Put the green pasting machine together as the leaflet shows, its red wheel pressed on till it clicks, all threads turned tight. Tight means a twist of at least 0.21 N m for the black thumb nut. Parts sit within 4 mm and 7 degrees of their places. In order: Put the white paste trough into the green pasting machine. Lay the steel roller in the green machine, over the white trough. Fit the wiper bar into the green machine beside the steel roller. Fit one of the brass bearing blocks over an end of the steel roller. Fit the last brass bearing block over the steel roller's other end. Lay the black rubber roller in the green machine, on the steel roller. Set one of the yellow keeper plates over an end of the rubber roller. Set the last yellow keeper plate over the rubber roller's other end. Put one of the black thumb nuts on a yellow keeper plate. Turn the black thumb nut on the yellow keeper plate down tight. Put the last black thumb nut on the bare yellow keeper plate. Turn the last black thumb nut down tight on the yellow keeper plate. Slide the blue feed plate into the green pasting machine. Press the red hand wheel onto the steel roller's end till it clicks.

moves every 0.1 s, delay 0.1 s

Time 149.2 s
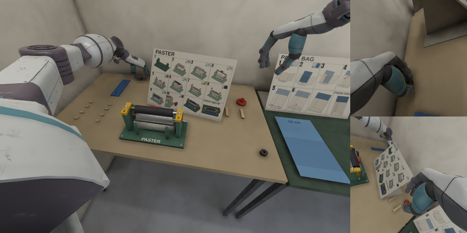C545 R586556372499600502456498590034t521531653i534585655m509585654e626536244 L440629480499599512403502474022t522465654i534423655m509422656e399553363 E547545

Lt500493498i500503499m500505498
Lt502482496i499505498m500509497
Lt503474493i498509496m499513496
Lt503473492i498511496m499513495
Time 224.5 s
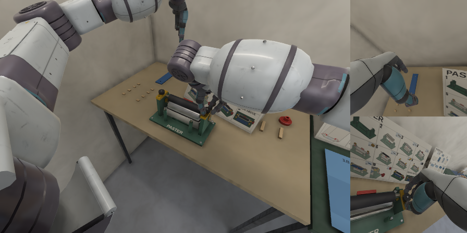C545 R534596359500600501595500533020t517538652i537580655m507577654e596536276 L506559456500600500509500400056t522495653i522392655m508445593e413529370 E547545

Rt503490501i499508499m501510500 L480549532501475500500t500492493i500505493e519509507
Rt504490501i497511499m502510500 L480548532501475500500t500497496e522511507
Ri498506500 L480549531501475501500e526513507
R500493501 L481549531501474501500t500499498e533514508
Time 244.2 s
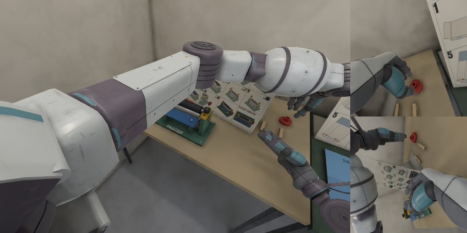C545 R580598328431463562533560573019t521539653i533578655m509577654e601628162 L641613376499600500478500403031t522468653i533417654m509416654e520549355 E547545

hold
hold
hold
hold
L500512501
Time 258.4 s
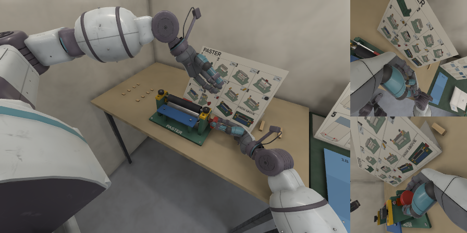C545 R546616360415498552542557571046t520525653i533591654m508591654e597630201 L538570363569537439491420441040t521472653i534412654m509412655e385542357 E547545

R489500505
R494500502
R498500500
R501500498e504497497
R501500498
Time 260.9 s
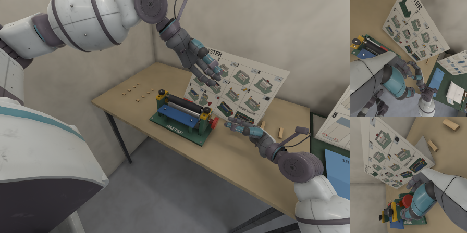C545 R558606351415499552542557571071t521513653i534603655m509604654e606624193 L531555353570537438491420441040t521472653i534412654m509412655e379536352 E547545

R513458474e518483484
R513467475e516485482
R508487483
R504503492
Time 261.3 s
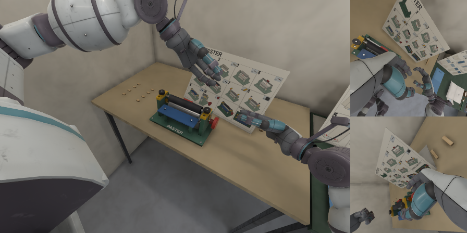C545 R563588341415499553543557570070t521513653i534603655m509604654e614616187 L531555353570537438491420441040t521472653i534412654m509412655e379536352 E547545

R501508498
hold
hold
hold
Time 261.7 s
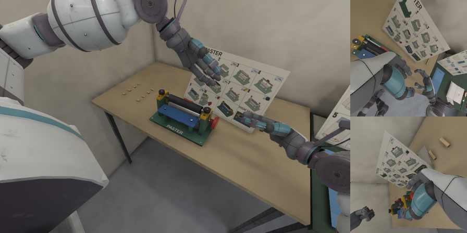C545 R564589339415499552542557571070t521513653i534603655m509604654e615616184 L531555353570537438491420441040t521472653i534412654m509412655e380536352 E547545

hold
R500500500
hold
hold
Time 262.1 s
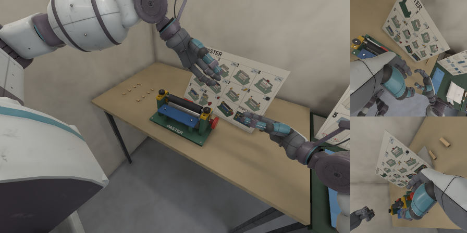C545 R564589339415499552542557571070t521513653i534603655m509604654e615616184 L531555353570537438491420441040t521472653i534412654m509412655e380536352 E547545

hold
hold
hold
hold
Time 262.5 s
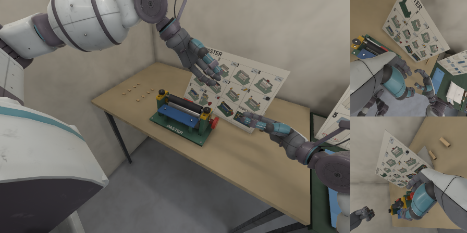C545 R564589339415499552542557571070t521513653i534603655m509604654e615616184 L531555353570537438491420441040t521472653i534412654m509412655e380536352 E547545

done
